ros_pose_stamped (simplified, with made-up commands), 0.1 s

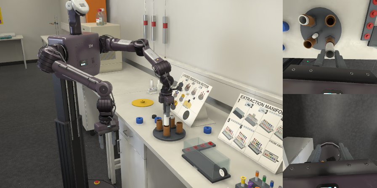R 556 -305 142, 0 0 -100, -37 -93 0, 53. L 629 134 165, 0 1 -100, 83 -56 0, 28. Base. Camera 1409 -1191 810, -56 77 -32, 81 58 -2
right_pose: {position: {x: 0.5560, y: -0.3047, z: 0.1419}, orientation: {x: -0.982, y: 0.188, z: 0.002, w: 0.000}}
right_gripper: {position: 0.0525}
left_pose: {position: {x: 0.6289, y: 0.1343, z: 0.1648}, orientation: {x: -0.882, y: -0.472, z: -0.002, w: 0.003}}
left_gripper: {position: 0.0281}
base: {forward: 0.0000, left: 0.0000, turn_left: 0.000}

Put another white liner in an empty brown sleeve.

left_pose: {position: {x: 0.6289, y: 0.1329, z: 0.1635}, orientation: {x: -0.882, y: -0.471, z: -0.002, w: 0.003}}
left_gripper: {position: 0.0000}
